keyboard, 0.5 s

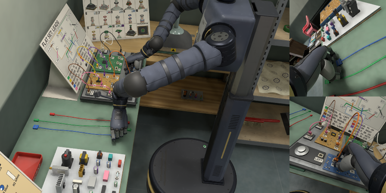R -2 1081 1419, -10 96 -26, -98 -6 17, 2, tips 16 35 124, 16 58 126, 6 45 63, -10 43 56, -22 42 51. L -55 1141 1039, 0 100 0, 1 0 100, 18, tips 17 -24 106, 17 -70 108, 7 -43 74, -10 -40 66, -21 -40 59. Base. Camera 1899, 5 65 76, 100 -7 0

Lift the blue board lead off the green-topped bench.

R> z9 thumb -2 -4 0 index -1 6 0 middle 0 -2 11 ring 0 -3 5 little 0 -3 7 L> f2
